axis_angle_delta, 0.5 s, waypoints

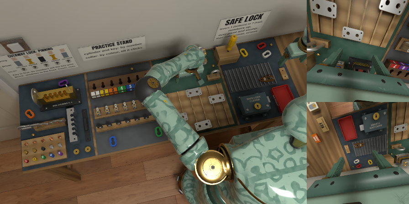R 421 -240 248, 0 -1 -100, 0 100 -1, 84. L 505 164 88, 1 0 -100, 0 100 0, 88. Base. Camera -15 434 1258, 35 -7 -93, -21 -98 0

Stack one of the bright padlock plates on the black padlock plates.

right position: 0.0 0.0 0.0
left position: -4.3 -2.9 -4.5; rotation: -0.44 0.87 -0.23 0.3
base: 0.0 0.0 0.0
